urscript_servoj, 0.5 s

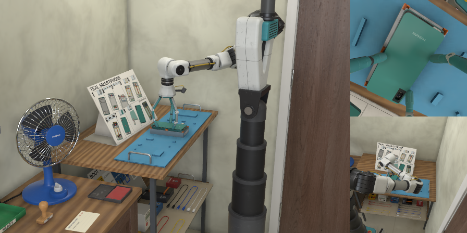R joints 46 44 -70 113 56 -90 -34, 485 -174 57, 1 0 -100, -13 99 0, 84, tips 0 -50 199, 40 25 199, -40 25 199. Torso joints 498. Base. Camera -507 1681 809, 43 -84 -32, -89 -46 1
servoj([0.7963, 0.7722, -1.2295, 1.9802, 0.9827, -1.5637, -0.5899])
rq_move(133)
set_thumb([0.000, -0.050, 0.199])
set_index([0.040, 0.025, 0.199])
set_middle([-0.040, 0.025, 0.199])
set_torso([0.498])
set_base([0.000, 0.000, 0.0000])

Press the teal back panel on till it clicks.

servoj([0.7924, 0.7790, -1.2304, 1.9858, 0.9856, -1.5650, -0.5922])
rq_move(164)
set_thumb([0.000, -0.039, 0.198])
set_index([0.031, 0.018, 0.198])
set_middle([-0.031, 0.018, 0.198])
set_base([0.000, 0.000, 0.0001])
